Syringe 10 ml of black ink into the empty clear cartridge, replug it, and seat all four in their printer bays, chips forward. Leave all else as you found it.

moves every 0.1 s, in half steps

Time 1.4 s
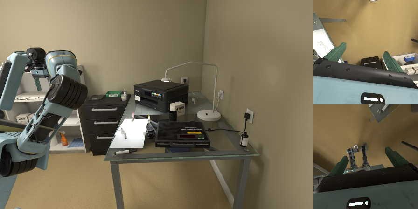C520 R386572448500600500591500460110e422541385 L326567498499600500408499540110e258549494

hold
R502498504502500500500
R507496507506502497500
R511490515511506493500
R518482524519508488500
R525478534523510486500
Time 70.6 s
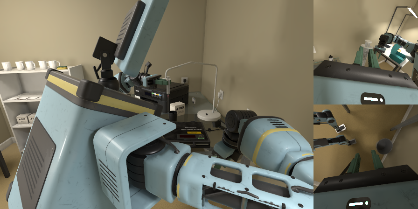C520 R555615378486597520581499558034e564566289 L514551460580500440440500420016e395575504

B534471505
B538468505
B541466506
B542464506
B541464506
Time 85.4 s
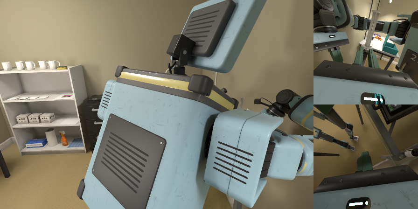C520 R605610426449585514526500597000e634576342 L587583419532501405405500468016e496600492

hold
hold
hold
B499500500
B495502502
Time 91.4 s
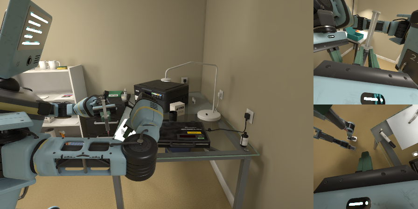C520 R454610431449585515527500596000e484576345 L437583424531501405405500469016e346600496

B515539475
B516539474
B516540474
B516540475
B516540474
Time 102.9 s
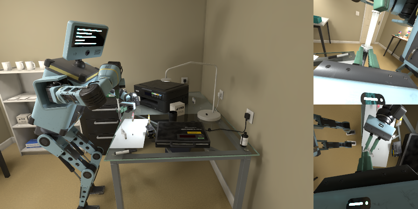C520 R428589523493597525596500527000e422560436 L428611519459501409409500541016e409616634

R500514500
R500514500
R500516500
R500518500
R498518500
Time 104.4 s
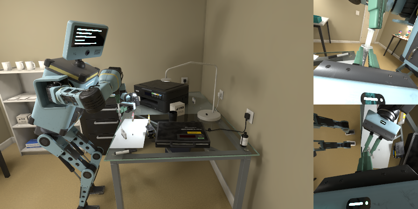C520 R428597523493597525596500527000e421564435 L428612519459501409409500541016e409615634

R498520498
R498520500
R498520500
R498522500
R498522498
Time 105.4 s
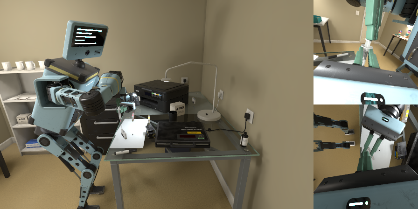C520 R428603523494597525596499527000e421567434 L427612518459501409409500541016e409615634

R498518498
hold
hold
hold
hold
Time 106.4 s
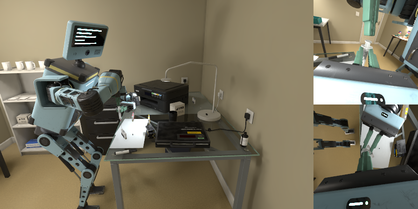C520 R429600519493597525596500527000e420566432 L428610519459500409409500541016e409615634

R525480427500502500510e454488444 L498486500
R537506422500508500509 L500472500
R544534431498512500507 L502464500e515478507
R548568457498512500500 L502468500
R547590485500514500506 L500476500500500502500
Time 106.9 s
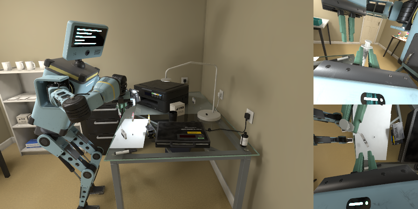C520 R440608503495597525598500519018e409568421 L427603518459501409409500541016e411612636

R543606510500514500500 L502480500499498508500
R537608525500514498500 L504480500500494516500
R530608537500514498500e523544532 L506472499499488532500
R525604546500514500500e528542539 L508460499498482546500
R519598552500514500500 L509454505499478554500
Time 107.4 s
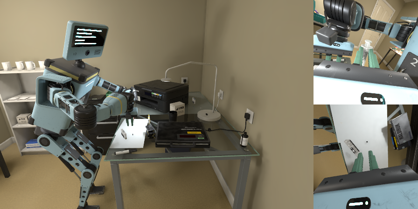C520 R448637511498597526600501506018e413581427 L429595518470491405409475532016e410611638

R513588553500514498500 L511452511502478558500
R508562541500510498500 L514452517502476560500
R504536526500506500500 L512456523504476560500
R501516514 L511462529506476560500
R501508506 L513466533508474558500
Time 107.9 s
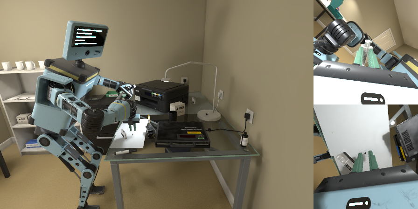C520 R450649519500597526600500500018e418589435 L432584524498487401432428511016e409602650

L514470537510474557500
L514472539509472555500
L514476541511472551500
L512480539511474547500
L509486529509480533500
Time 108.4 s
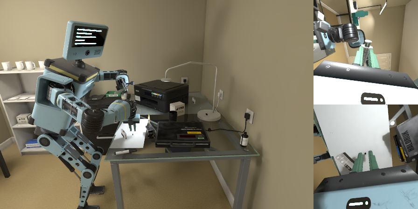C520 R450649519500597526600500500018e418589435 L436577534526503403472404490016e409575663

L506492518506488520500
L503498508503494510500
hold
L500500500
hold
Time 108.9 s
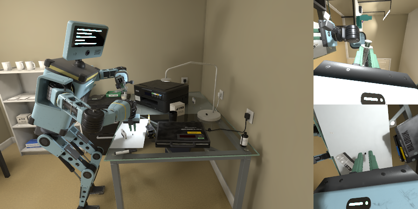C520 R450649519500597526600500500018e418589435 L436577536529507405479403487016e408567665

hold
R496510502500500500497
R494520503
R494530503
R496530500 L500500500500500502500
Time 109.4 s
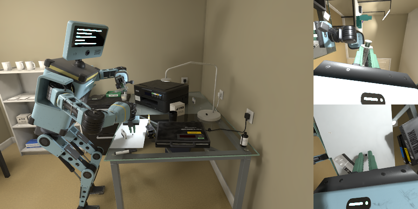C520 R449654520500597526600500500015e417591435 L436577536529507405479403487016e408567665

R498526500
R500516500
hold
hold
R500500500500500500485
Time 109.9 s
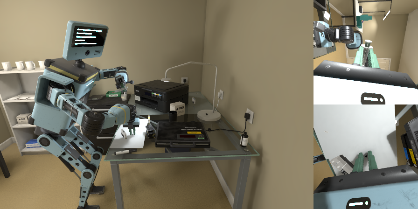C520 R449657520500597526600500500015e417593436 L436577536529507405480403486016e408567665

hold
hold
hold
hold
hold
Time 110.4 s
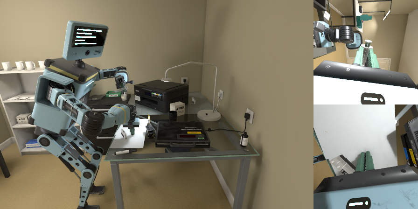C520 R449657520500597526600500500004e417593436 L436577536529507405480403486016e408567665

R500492500 L501498510503494508500
R498480500 L504494522506484518500
R492462501 L508488539513470531500e479412512
R484450502 L511486553518460544500
R468444505 L510488565521452548500
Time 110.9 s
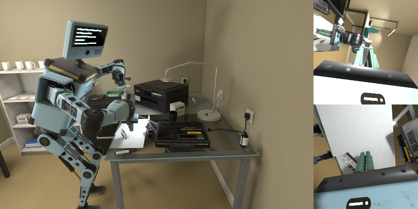C520 R447648520500597526600500500004e417590434 L438574545547527416510404475016e404550667

R452450507500500500500e499476486 L509492569523448546500
R442458508 L509492571525444546500
R436472508 L509492573527440546500
R442490508 L507494576527438546500e471428473
R458504506 L503498576526436544500e502474476
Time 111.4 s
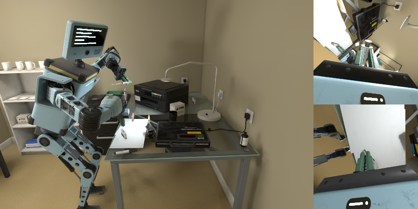C520 R432640522500597526600500500004e416586432 L441573565563565458561425475016e392522664

R476512504 L501502572525436546500e530502475
R492510503 L499502570525434546500e547514467
L496500567523434546500e555524467
R500504500 L494502563521434546500e551524467
L492502563510434541500
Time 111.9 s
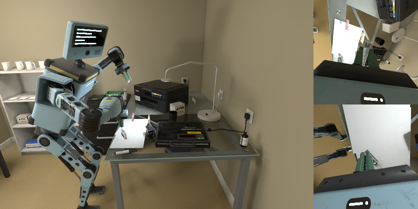C520 R430642523500597526600500500004e416588432 L440573583540591507591460510016e402526656

L494500563499432532500
L495502573492438523500
L497508589491452515500
L500514602493472509500e452536569
L500522608e443542572
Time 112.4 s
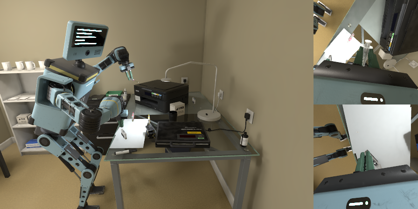C520 R430642523500597526600500500004e416588432 L439575606520597514583476550016e396531666

L499522593500498500500e447538559
L498518562e463528538
L501510532
L501506512
hold
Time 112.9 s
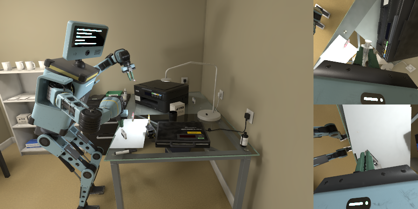C520 R430642523500597526600500500004e416588432 L439578618520597514583476550016e388538675

hold
hold
hold
hold
hold
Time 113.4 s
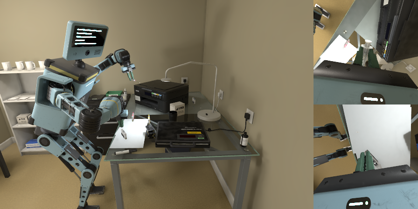C520 R430642523500597526600500500004e416588432 L439578618520597514583476550016e388538675

hold
R500502500
R500504500
R498506502
R498508502
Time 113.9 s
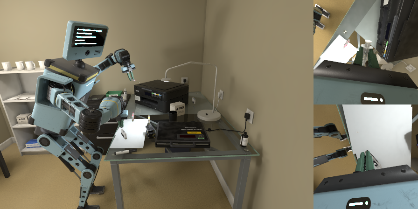C520 R429643523500597526600500500004e416588432 L439578618520597514583476550016e388538675

R500510502
R500510502
R500508500
R500506500
R500504500
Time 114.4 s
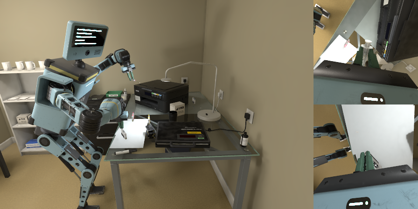C520 R429645523500597526600500500004e416590432 L439578618520597514583476550016e388538675

R500502500
hold
hold
R500504500
R500506500
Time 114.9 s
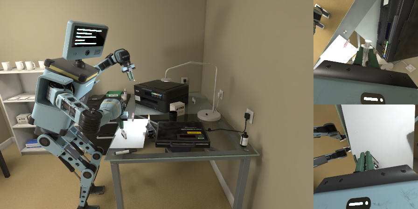C520 R430646523500597526600500500004e416590432 L439578618520597514583476550016e388538675

R500506500
R500506500
hold
hold
R500500500
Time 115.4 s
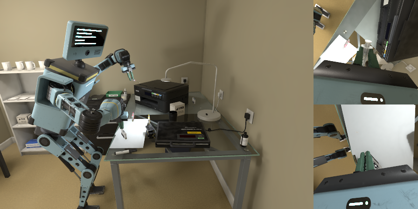C520 R430646523500597526600500500004e416590432 L439578618520597514583476550016e388538675

R500496500
R500496500
R500494500
R500492500
hold
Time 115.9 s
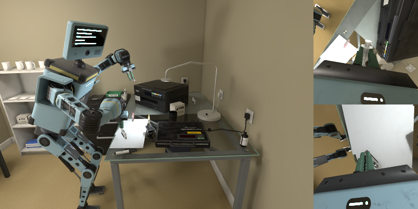C520 R430645523500597526600500500004e416590432 L439578618520597514583476550016e388538675

hold
R500498500
hold
hold
hold
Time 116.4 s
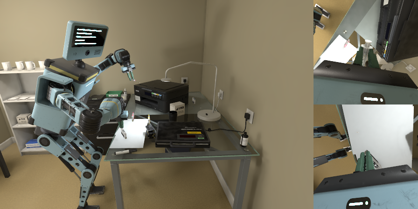C520 R429644523500597526600500500004e416589432 L439578618520597514583476550016e388538675

R500506500
R500512500500500500514
R500510500
hold
hold
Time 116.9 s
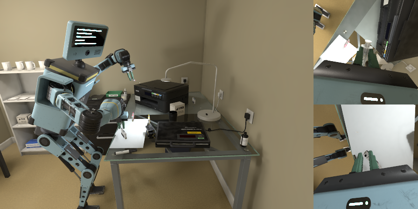C520 R430646523500597526600500500018e416590433 L439578618520597514583476550016e388538675

hold
R500492498
R500480496
R498458482
R497440466e487456467
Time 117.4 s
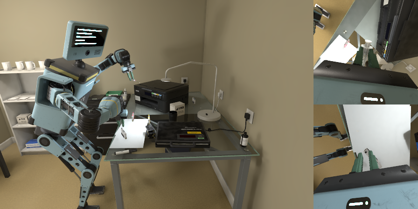C520 R429641522500597526600500500018e415588431 L439578618520597514583476550016e388538675

R492430440
R492430418
R491434402500500500500 L500500500
R488440399
R488450399
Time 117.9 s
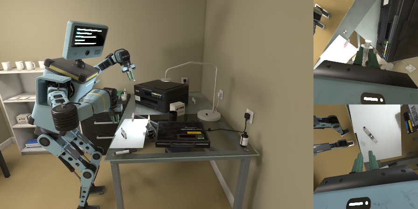C520 R426622497500597526600500500018e399575413 L439578618520597514583476550016e388538675

R489458405
R491472431
R496486458
R500494480
hold
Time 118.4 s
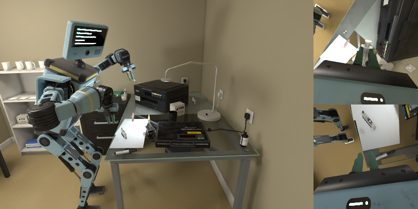C520 R425617484500597526600500500018e382570405 L439578618520597514583476550016e388538675

R500500498
hold
hold
hold
B500501500
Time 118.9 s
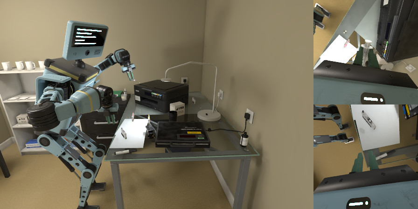C520 R425617483500597526600500500018e382570404 L439578618520597514583476550016e388538675

B502503498
B504506496
B507510494
B509514493
B511517491
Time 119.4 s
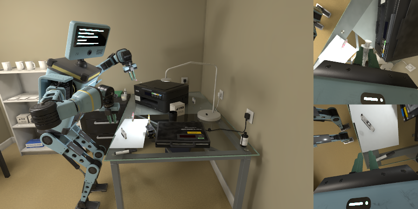C520 R427617487501597526600500498018e383570408 L444578621520597514584476548016e392538679

B513520489
B515522487
B517525486
B519528484
B520530483
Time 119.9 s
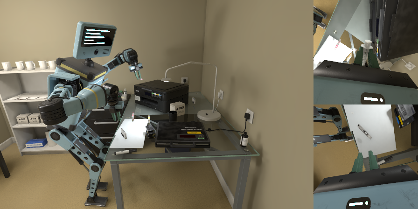C520 R432617495502597526600500492018e384570418 L456578629521597513587476544016e406538688

B522532482
B523534481
B524536479
B525537479
B526538479
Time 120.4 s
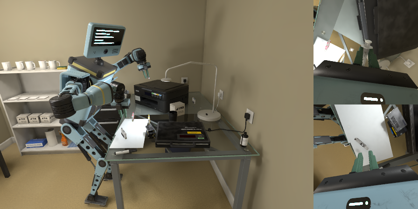C520 R440617508504597526599500485018e386570434 L474578639522597511590476537016e429538702

B526538478
B526539477
B526539478
B527539478
B526538478
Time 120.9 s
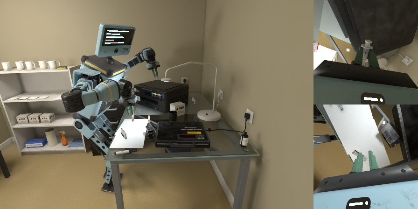C520 R450617520506597525597500477018e390570451 L495578649523597509592476530016e455538714

B525538479
B525537479
B524535480
B523533481
B521532482
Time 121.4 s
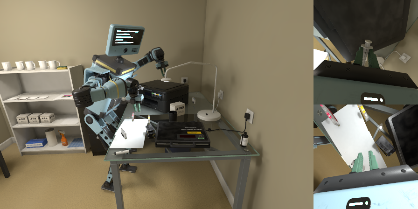C520 R460617531508597525595500470018e395570467 L515578655523597507594476522016e480538724

B520529483
B518527485
B516525486
B514522488
B512518490
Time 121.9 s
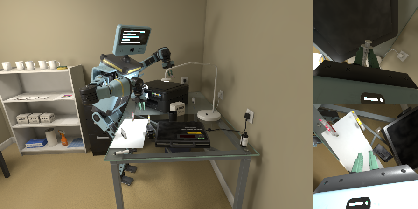C520 R468617538509597524594500465018e400570478 L529578660524597506595476518016e499538730

B511516491
B508512493
B506509495
B504506497
hold
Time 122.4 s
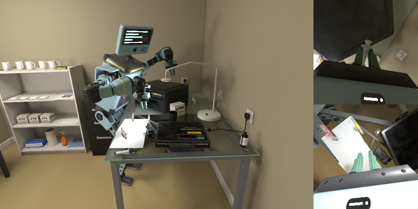C520 R471617541510597524593500463018e402570483 L534578661524597506596476516016e507538733

hold
hold
hold
hold
hold
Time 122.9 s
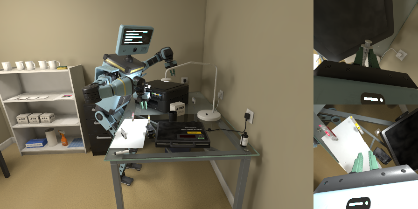C520 R471617541510597524593500463018e402570483 L534578661524597506596476516016e507538733

L507504511494498501500
L517508527488496503500
L533516553478492506500
L545522572473488507500
L552530583469488507500
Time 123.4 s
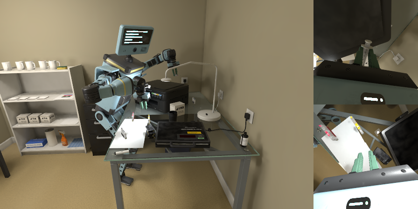C520 R471617541510597524593500463018e402570483 L542582673519598490595484525016e501547744

L554536585468488505500
L559540587470488501500
L559540587474488497500
L559540587477488494500
L557542587481488492500
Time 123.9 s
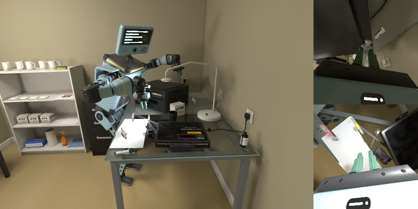C520 R471617541510597524593500463018e402570483 L558592696522592468592492539016e487560757

L559544589487490489500
L559546589493490489500
L559548589497492488500
L557550589501494488500
L557554591507494485500
